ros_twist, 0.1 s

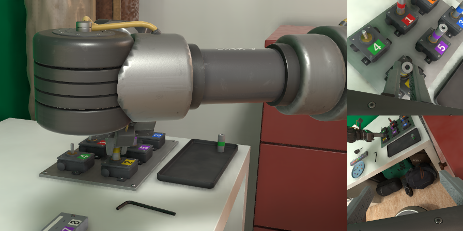R 452 77 1020, -8 81 -58, 93 -16 -34, 110. L 293 674 786, 59 28 -76, 43 -90 0, 15. Camera -583 427 1098, 95 15 -26, 16 -99 3

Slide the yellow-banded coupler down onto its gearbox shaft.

right_twist: {linear: {x: 0.000, y: 0.000, z: 0.000}, angular: {x: 0.00, y: 0.00, z: 0.00}}
right_gripper: {position: 0.110}
left_twist: {linear: {x: -0.001, y: 0.000, z: 0.010}, angular: {x: 0.00, y: 0.00, z: 0.00}}
left_gripper: {position: 0.032}
